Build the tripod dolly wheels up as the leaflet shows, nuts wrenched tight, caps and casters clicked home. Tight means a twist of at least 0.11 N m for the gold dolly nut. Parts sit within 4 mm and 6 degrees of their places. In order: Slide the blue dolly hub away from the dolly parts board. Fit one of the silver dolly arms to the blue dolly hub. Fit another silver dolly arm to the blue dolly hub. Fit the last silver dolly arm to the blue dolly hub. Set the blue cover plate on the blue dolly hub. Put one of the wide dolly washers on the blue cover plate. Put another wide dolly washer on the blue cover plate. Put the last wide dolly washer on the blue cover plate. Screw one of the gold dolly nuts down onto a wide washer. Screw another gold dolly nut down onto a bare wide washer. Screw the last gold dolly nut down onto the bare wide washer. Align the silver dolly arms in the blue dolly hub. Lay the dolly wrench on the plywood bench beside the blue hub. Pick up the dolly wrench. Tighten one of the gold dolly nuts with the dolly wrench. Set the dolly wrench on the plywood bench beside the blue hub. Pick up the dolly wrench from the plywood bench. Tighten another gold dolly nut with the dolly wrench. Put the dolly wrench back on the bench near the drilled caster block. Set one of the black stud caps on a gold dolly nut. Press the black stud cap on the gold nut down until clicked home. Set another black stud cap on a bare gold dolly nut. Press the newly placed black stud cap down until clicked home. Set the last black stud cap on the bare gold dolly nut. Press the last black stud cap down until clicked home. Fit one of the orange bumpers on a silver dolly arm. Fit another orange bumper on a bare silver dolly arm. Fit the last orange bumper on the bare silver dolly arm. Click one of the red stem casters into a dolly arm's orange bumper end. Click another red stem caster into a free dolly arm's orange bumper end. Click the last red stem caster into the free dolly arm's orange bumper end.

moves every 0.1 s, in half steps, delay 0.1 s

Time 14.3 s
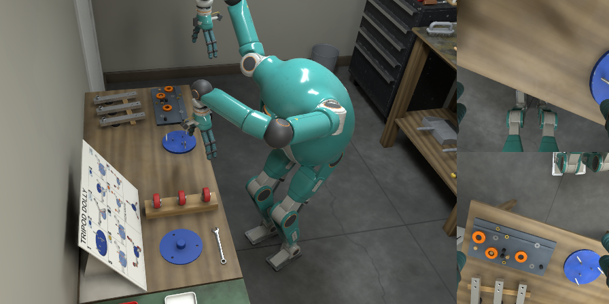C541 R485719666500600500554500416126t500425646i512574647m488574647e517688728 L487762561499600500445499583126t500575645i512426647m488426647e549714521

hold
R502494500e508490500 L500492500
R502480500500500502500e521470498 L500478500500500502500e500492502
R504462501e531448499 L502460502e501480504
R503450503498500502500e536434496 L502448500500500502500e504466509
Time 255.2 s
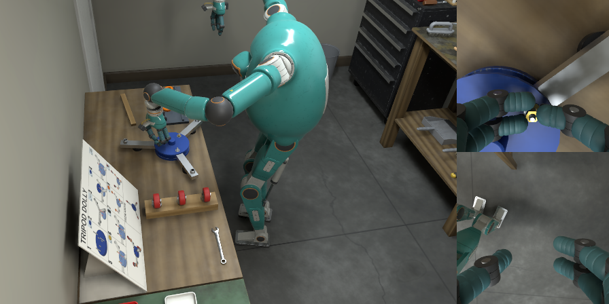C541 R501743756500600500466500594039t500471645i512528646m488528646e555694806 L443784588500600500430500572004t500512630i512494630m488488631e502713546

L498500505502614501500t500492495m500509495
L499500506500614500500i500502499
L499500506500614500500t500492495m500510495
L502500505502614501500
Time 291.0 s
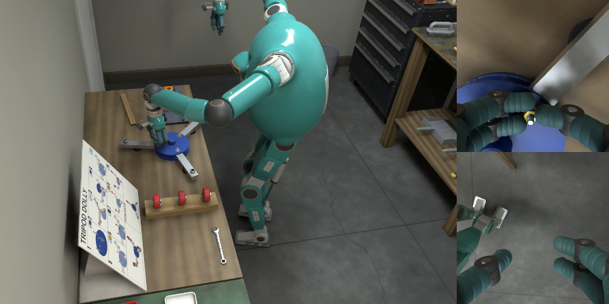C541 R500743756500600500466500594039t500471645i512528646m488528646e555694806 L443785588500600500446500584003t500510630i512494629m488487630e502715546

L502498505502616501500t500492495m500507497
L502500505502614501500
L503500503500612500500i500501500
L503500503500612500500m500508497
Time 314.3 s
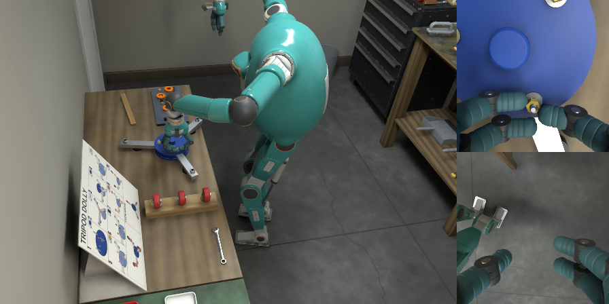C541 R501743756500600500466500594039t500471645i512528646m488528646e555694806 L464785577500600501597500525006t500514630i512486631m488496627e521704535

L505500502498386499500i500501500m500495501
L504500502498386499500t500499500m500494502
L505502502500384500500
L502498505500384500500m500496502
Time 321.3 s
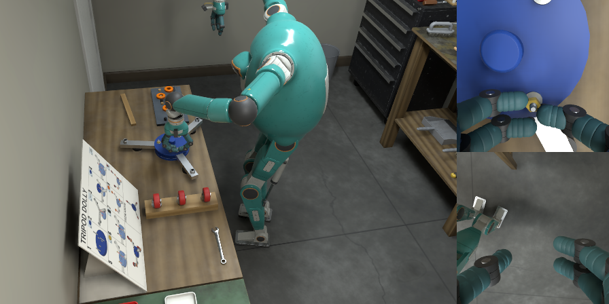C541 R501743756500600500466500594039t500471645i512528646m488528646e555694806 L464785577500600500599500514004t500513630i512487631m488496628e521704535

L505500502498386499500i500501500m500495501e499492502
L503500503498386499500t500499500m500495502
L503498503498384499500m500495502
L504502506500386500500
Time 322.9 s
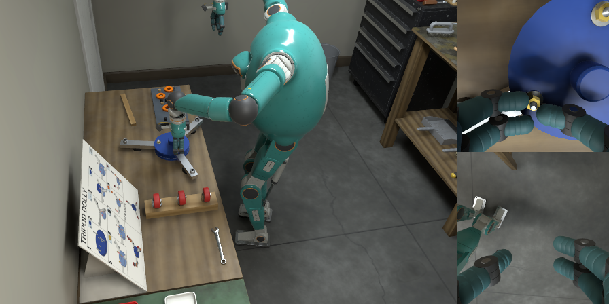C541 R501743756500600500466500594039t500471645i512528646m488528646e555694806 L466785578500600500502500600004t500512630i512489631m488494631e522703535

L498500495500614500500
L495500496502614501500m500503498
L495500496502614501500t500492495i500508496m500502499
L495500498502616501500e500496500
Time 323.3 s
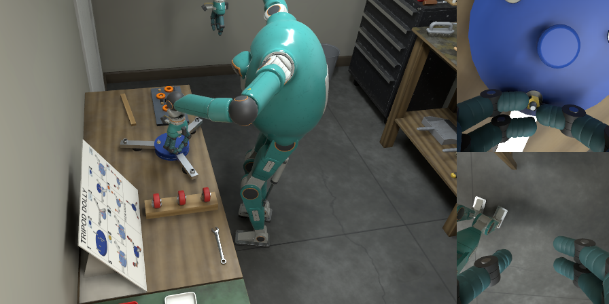C541 R501743756500600500466500594039t500471645i512528646m488528646e555694806 L465785577501600500575500567002t500511630i512488631m488497628e522704535

L494500499502616501500t500491495i500509496
L493500501502614501500
L495502502501606503500
L497502503499568502500
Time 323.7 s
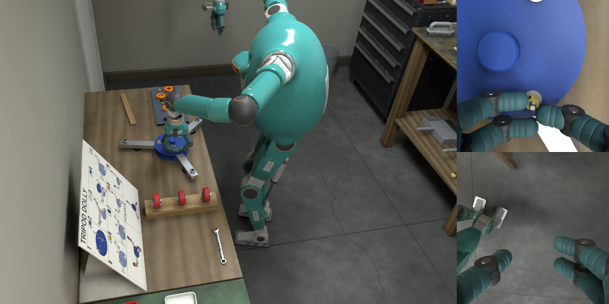C541 R501743756500600500466500594039t500471645i512528646m488528646e555694806 L464785576500600500599500488001t500511630i512488631m488498627e521704535

L499502502500526500500
L499502502
hold
L499502502500498500500t500494496i500508497
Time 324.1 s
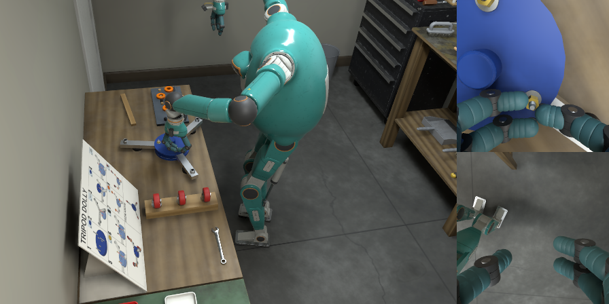C541 R501743756500600500466500594039t500471645i512528646m488528646e555694806 L464785576500600500591500458001t500511630i512488631m488498627e521704535

L499502502500496500500t500498499i500503499
L500502504501488498500t500501500i500499500m500499500
L501502503501448498500t500502500i500498500m500498500
L504500502498408499500t500504500i500496500m500496500
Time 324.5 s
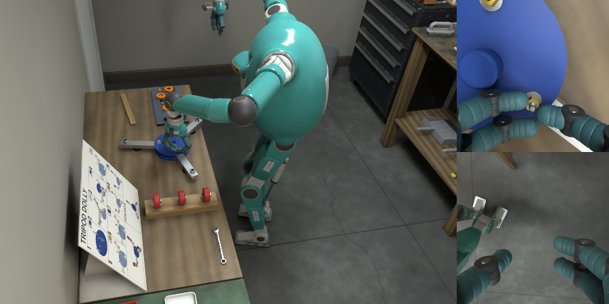C541 R501743756500600500466500594039t500471645i512528646m488528646e555694806 L464785577500600500594500466002t500511630i512488631m488497627e521704536

L506500501498388499500i500497500
L506500501498386499500i500499500e499490502
L506500501498386499500i500501500m500495502
L505500502500386500500t500499499i500502499m500494502
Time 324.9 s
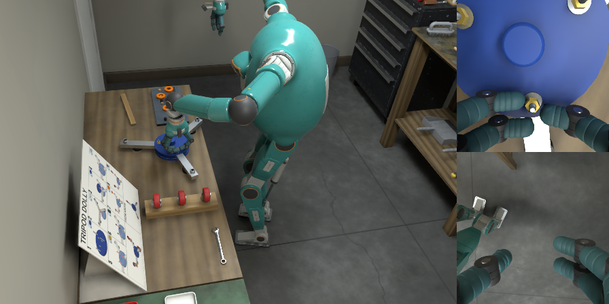C541 R501743756500600500466500594039t500471645i512528646m488528646e555694806 L465785577500600500589500545008t500515630i512485631m488494627e521703535

L503498503500386500500m500495502
L503500503498386499500m500496502
L502500505498384499500
L502500505500392500500
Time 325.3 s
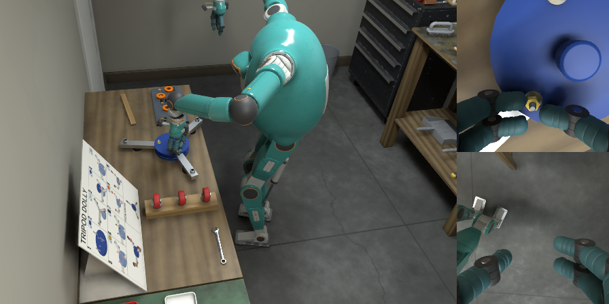C541 R501743756500600500466500594039t500471645i512528646m488528646e555694806 L466785578500600500526500597010t500514629i512487631m488488630e521703535

L500500504500432500500
hold
L500500500500496500500
hold
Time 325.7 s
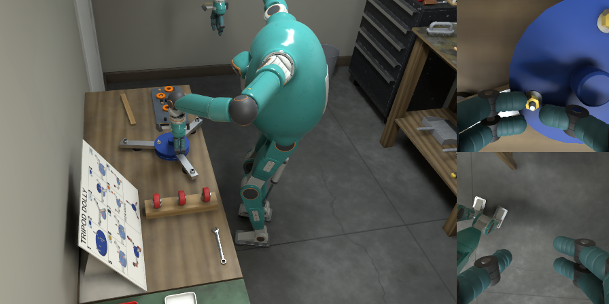C541 R501743756500600500466500594039t500471645i512528646m488528646e555694806 L466785579500600500485500599010t500514629i512487631m488487630e521703535

Lt500496500i500504500m500504500
L501500498500502500500t500495500i500505500m500505500
Lt500495500i500505500
L501502498501504498500t500501500i500499500m500505500
L499502497501512498500t500500499i500501499m500502500
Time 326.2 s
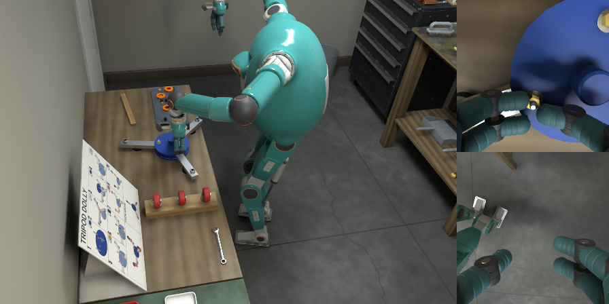C541 R501743756500600500466500594039t500471645i512528646m488528646e555694806 L466785578500600500486500599005t500512630i512489632m488491630e522703535

L500502496500550500500t500497497i500504498m500501499
L500500496499590502500t500494496i500506497m500502498
L498500495499610502500t500491495i500507496m500504497
L498500495500614500500
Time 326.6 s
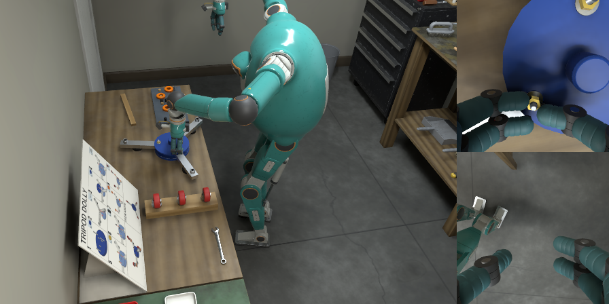C541 R501743756500600500466500594039t500471645i512528646m488528646e555694806 L466785578500600500521500598004t500512630i512489631m488494629e522703535

L496500494502614501500i500508496
L495500496502614501500i500509496
L495500498500614500500e497494501
L495500498500614500500
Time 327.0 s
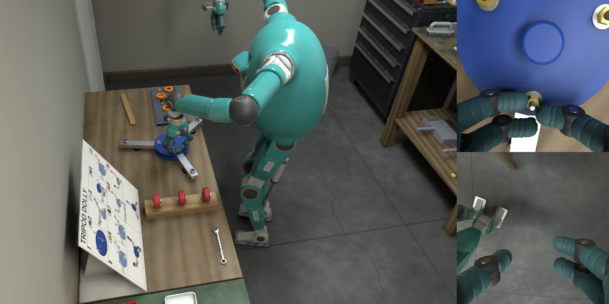C541 R501743756500600500466500594039t500471645i512528646m488528646e555694806 L465785577500600500587500549002t500511630i512488631m488497627e522704535

L494500499502614501500
L493500501502606501500
L496500500500566500500
L499500502500524500500
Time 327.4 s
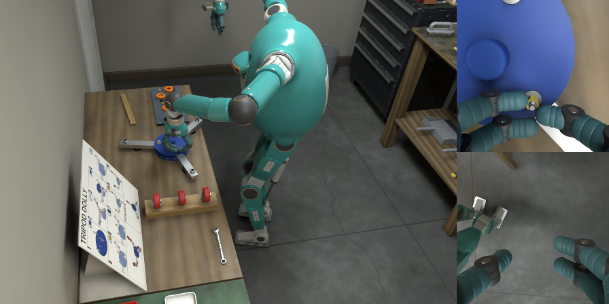C541 R501743756500600500466500594039t500471645i512528646m488528646e555694806 L464785576500600500595500470001t500511630i512488631m488497627e521704536

hold
hold
L499500502500498500500t500494496i500508497m500501500
L499500502500488500500t500498499i500503499
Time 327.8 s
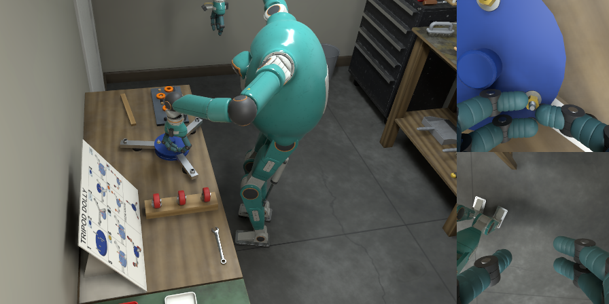C541 R501743756500600500466500594039t500471645i512528646m488528646e555694806 L464785576500600500592500460001t500511630i512488631m488497627e521704536

L501500503500450500500t500501500i500499500m500499500
L504500502500410500500t500502500i500497500m500497500
L506500501500392500500t500504500i500496500m500495500
L506502501498386499500i500498500
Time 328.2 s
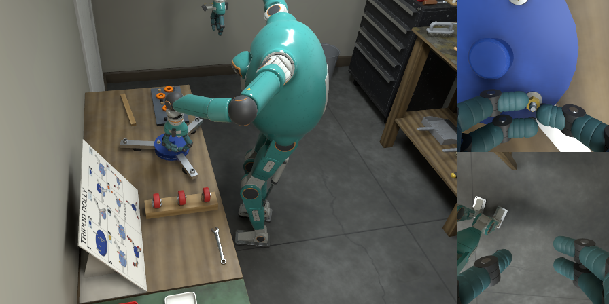C541 R501743756500600500466500594039t500471645i512528646m488528646e555694806 L464785577500600500600500493003t500512630i512488631m488497627e521704535

L506502501498384499500t500502500i500501500m500495501
L505500502500386500500t500500499m500495502
L503498503500386500500i500501499m500495502
L502500505499386497500i500501499m500496502
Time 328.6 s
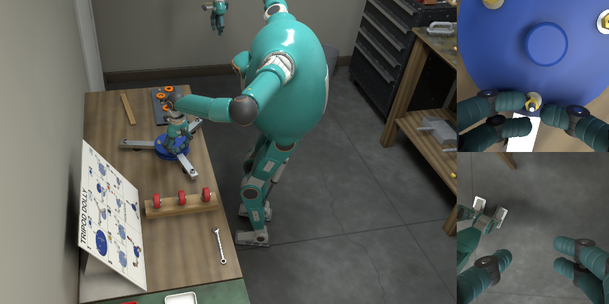C541 R501743756500600500466500594039t500471645i512528646m488528646e555694806 L465785577500600500571500570009t500515630i512486631m488491628e522703535

L502500505499386497500e497496501
L500500504500394500500
L501500503500432500500m500499501
L502502501
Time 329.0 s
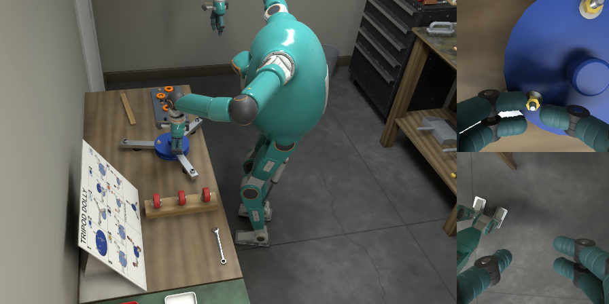C541 R500743756500600500466500594039t500471645i512528646m488528646e555694806 L465785578500600500497500600010t500514629i512487631m488488630e521703535

hold
hold
Lt500496500i500504500m500504500
L500500500499502502500t500495500i500505500m500505500
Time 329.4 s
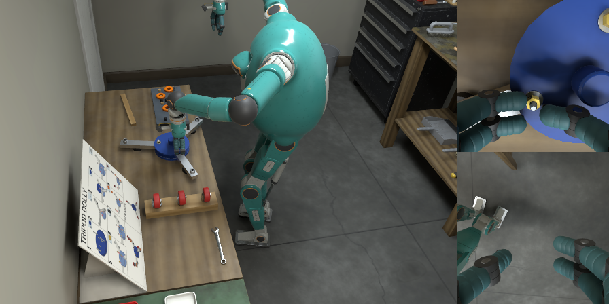C541 R501743756500600500466500594039t500471645i512528646m488528646e555694806 L466785578500600500486500599010t500514629i512487631m488487631e521703535

L500500500499504502500i500505500m500505500
L500500500500512500500t500501500i500500499m500505500
L499502497500550500500t500500499i500502499m500500499
L500502496500590500500t500497498i500504498m500501499
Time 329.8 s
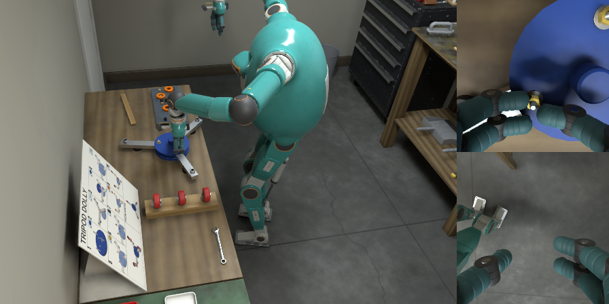C541 R501743756500600500466500594039t500471645i512528646m488528646e555694806 L466785578500600500495500600005t500512630i512488631m488493631e522703535

L498500495500610500500t500494497i500507497m500503498
L497500497502614501500t500493496i500508496m500505497
L497500497502612501500
L495500496501614503500t500493496i500509496
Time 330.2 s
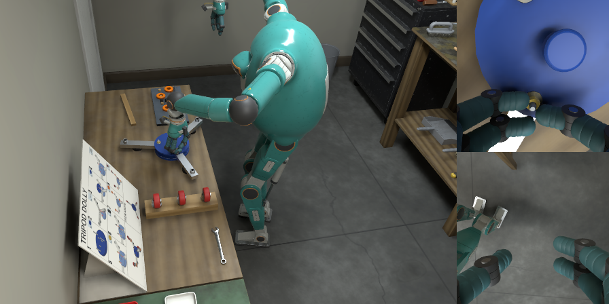C541 R501743756500600500466500594039t500471645i512528646m488528646e555694806 L465785577500600500568500573002t500511629i512489631m488496628e522703535

L495500498499614502500
L494500499500614500500m500501500e495498502
L494502499500614500500t500492495
L493502501502606501500
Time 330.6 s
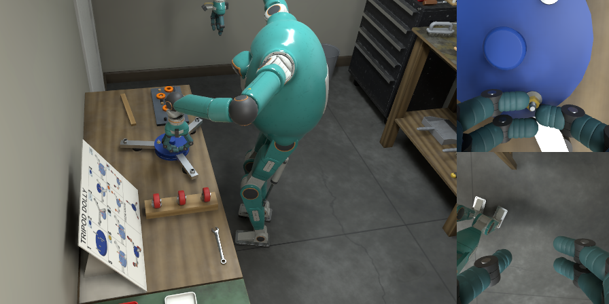C541 R501743756500600500466500594039t500471645i512528646m488528646e555694806 L464785577500600500600500499000t500511630i512489632m488498627e522703535

L495502502502568501500
hold
L499502502500504500500
hold
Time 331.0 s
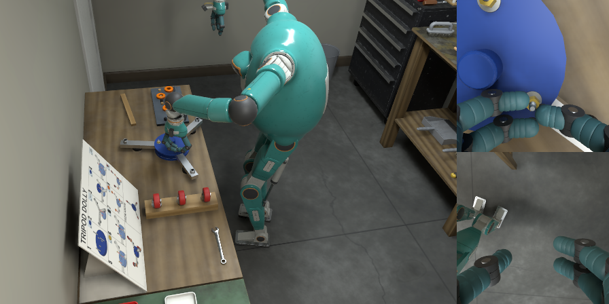C541 R501743756500600500466500594039t500471645i512528646m488528646e555694806 L464785577500600501591501459000t500511629i512489632m488498627e521704535

Lt500494496i500507496
L499502502498496499500t500498499i500503499
L499502502498488499500t500501500i500499500m500499500
L502502501499450497500t500502500i500498500m500498500
L504502500501408498500t500504500i500496500m500496500
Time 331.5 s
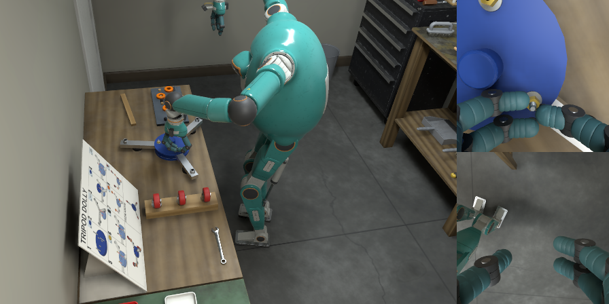C541 R501743756500600500466500594039t500471645i512528646m488528646e555694806 L464785577500600500593500462001t500511630i512489632m488498627e521704536

L504500500498388499500
L506500501498388499500i500499500
L505500502498386499500t500500499m500495502
L505500502500384500500t500499500i500501499m500494502
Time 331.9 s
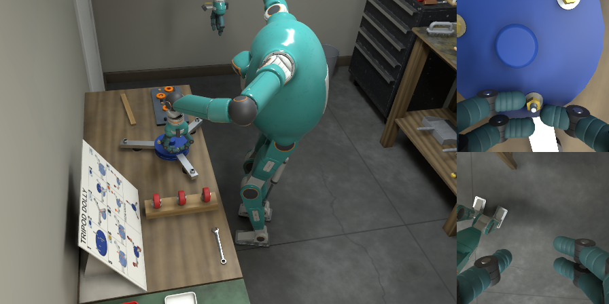C541 R501743756500600500466500594039t500471645i512528646m488528646e555694806 L465785577501600500594500534008t500515630i512486632m488494627e521704535

L505500504500386500500m500494502
L502500505498386499500m500496502e497494501
L502500505498386499500i500501500
L500500504500392500500
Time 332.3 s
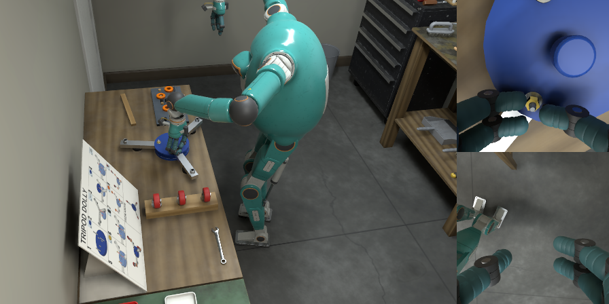C541 R501743756500600500466500594039t500471645i512528646m488528646e555694806 L465785578500600500536500593010t500514630i512487631m488488629e521703535

L499498502500432500500
hold
L499500502500496500500
L499500502
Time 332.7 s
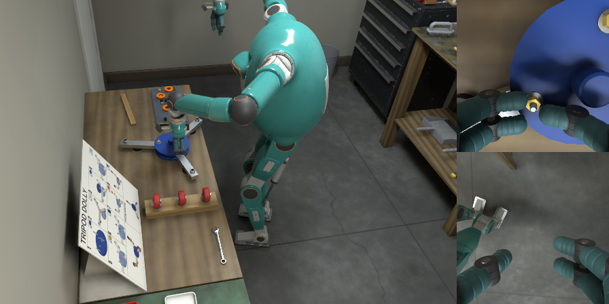C541 R501743756500600500466500594039t500471645i512528646m488528646e555694806 L466785578500600500486500599010t500514630i512487631m488488630e521703535

hold
Lt500496500i500504500m500504500
L503500499t500495500i500505500m500505500
L503500499498502499500t500495500i500503500
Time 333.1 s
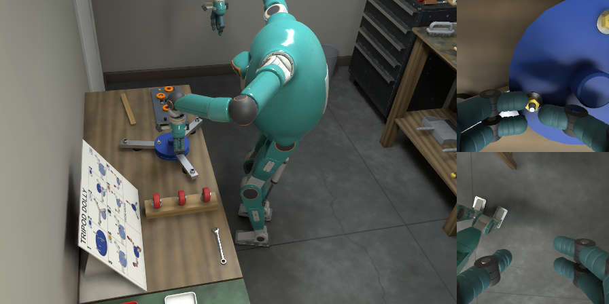C541 R501743756500600500466500594039t500471645i512528646m488528646e555694806 L465785579500600500486500599008t500513630i512488631m488488630e521703535

L503500499498504499500t500501500i500500499m500505500
L503502499500514500500t500499499i500503499m500501500
L502502496500550500500t500497497i500505497m500502499
L500500496502590501500t500493496i500507497m500503498
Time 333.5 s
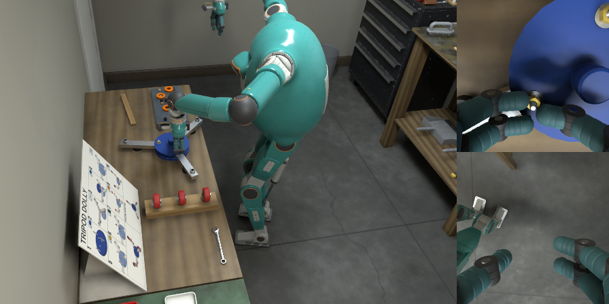C541 R501743756500600500466500594039t500471645i512528646m488528646e555694806 L466785578500600500495500600003t500511630i512489631m488494630e521703535

L498500495502608501500t500492495i500508496m500504497
L498500495500612500500i500509496
L495500496500614500500t500492495
L495500498502614501500
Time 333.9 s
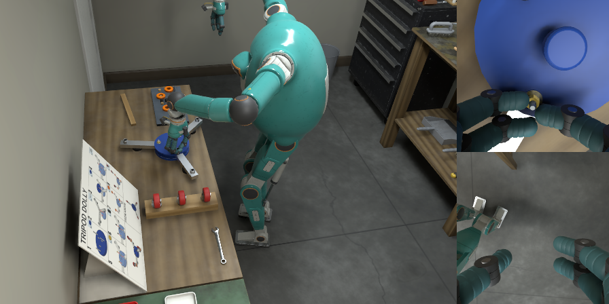C541 R501743756500600500466500594039t500471645i512528646m488528646e555694806 L465785577500600500567500574001t500510630i512489631m488497628e522703535

L495500498502614501500m500501500
L496500500500614500500e497498501
L495500502500614500500
L495502502502606501500
